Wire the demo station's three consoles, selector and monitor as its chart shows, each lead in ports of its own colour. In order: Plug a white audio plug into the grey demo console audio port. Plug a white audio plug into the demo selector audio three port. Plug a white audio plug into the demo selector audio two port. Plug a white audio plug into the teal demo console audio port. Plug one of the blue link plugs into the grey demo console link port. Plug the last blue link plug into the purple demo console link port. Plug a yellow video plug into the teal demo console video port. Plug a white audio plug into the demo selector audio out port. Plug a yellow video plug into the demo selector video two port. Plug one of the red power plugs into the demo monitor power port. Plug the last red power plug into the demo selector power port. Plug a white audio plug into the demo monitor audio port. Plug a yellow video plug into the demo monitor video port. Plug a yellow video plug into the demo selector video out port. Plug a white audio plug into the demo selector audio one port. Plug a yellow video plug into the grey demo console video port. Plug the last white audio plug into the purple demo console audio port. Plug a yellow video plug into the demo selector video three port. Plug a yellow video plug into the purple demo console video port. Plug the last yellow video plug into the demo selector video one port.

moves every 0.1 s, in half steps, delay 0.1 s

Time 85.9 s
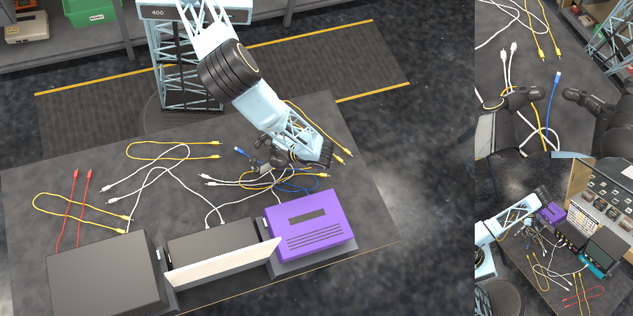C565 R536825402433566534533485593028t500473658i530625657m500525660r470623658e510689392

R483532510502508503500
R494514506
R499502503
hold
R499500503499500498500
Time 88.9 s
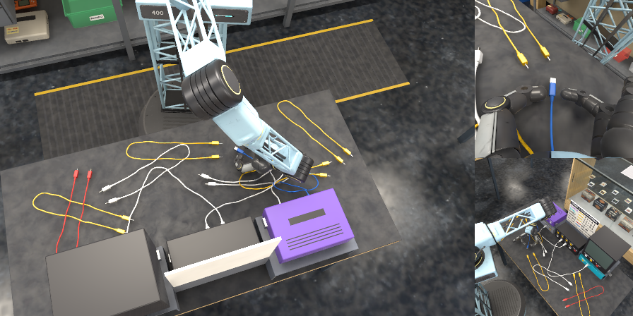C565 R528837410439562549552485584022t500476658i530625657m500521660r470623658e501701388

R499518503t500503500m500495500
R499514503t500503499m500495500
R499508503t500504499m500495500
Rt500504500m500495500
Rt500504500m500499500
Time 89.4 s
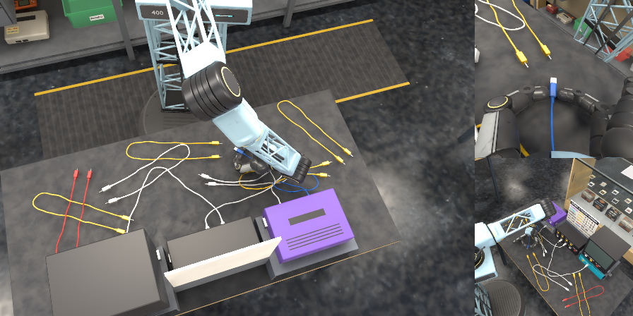C565 R527839410439562549552486584012t500480658i530625657m500515660r470623658e501703389

R499504503502500499500t500503498i500499501m500494496r500501499
Rt500510493i500494505m500481487r500498502
R500504504t500517488i500493506m500470478r500494505
Rt500519487i500492506m500469477r500491507
Rt500521487i500492506m500469477r500491507
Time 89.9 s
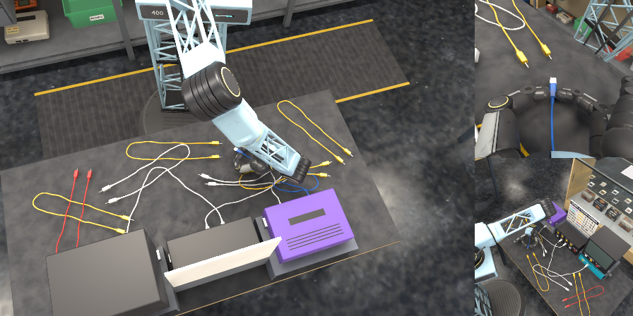C565 R527840410439562549552486584007t500482657i530620661m500512659r470622660e501703388

R499496503i500492506
R499488503i500492505r500492506
R498476501i500492505m500468477r500492506
R499466503t500519488i500492505m500470478r500492505
R501462502t500516490i500492505m500474483r500492505
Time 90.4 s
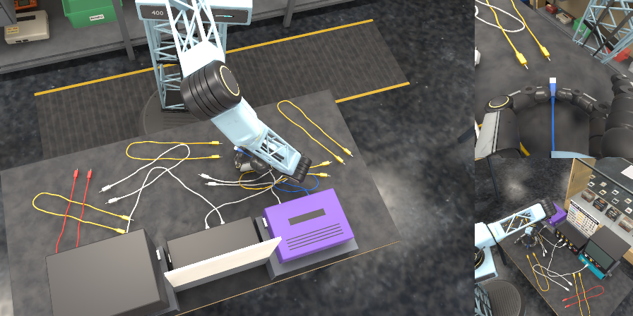C565 R527837410439562549552485584006t500483657i530608669m500512659r470612668e500701388

R499464503t500513493i500492505m500478487r500492505
R498476501t500509495i500491504m500483491r500492505
Ri500493504m500484491r500494503
Ri500495502r500499500
R501502502
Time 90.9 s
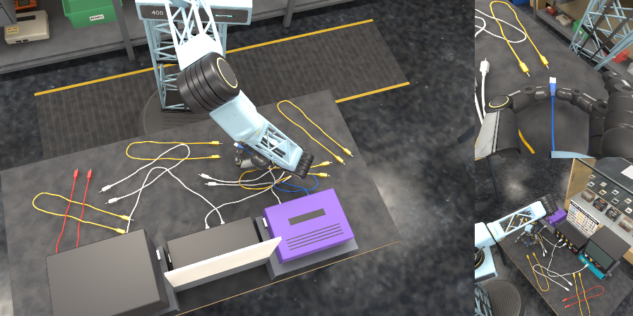C565 R527829410439562549552485584006t500482658i530596676m500512660r470600675e499694388

Rr500499500
hold
R503494498
R512482493500498500500r500497501
R528474481499484498500
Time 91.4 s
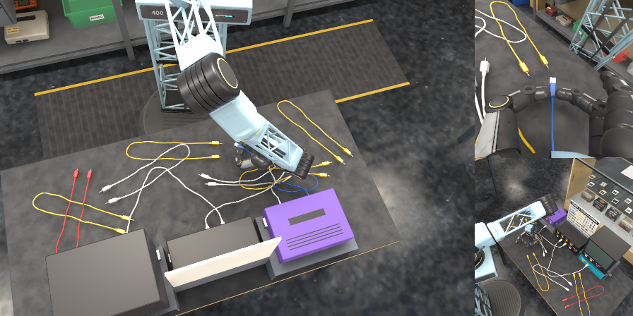C565 R527829410439562549552485584006t500482658i530594677m500512660r470598675e499694388

R544472472497464499500r500497501
R554474466495446499500t500510494m500483490e581490524
R555478468495436499500t500513492m500479487
R548480472496434498500t500515491m500476485
R543480475495432496500t500517489m500473481
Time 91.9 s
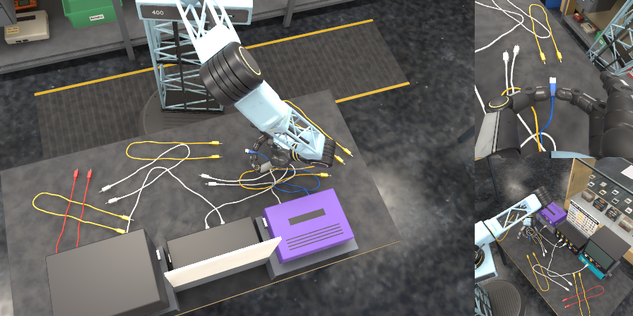C565 R537823402428564529526486596006t500482658i530594677m500512660r470595676e514689393

R540482474495432496500t500519488m500471479
R539482475495432496500t500521486m500468476
R538484478497432495500
R536484479497432495500
R534482478497432495500
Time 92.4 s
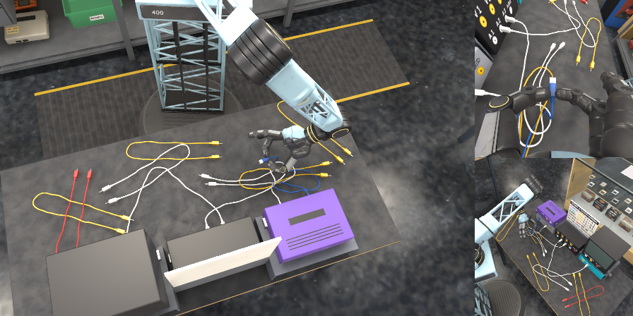C565 R549817392429567477460489591006t500483658i530594677m500512660r470595676e529678401

R533482476499432494500e503458512
R534482475501434495500
R532484475501434495500
R533482474501432495500
R534480471501432495500
